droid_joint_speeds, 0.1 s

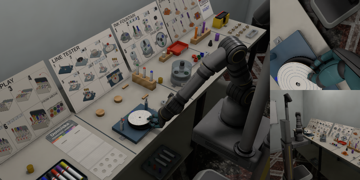R joints -71 17 -13 126 -49 30 -87, 360 267 897, 92 8 -38, -37 -12 -92, 0, tips 13 35 103, 20 47 104, 4 46 104. Torso joints 531. Base. Camera -266 1132 1920, 50 -61 -62, -78 -63 -1

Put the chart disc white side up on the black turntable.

[0.45, -0.04, 0.25, -0.15, 0.77, 0.06, -0.89, 1.00, 0.000, 0.000, 0.000, 0.000, 0.000, 0.000, 0.000, -0.015, -0.008, 0.000, 0.000, 0.000, 0.00]
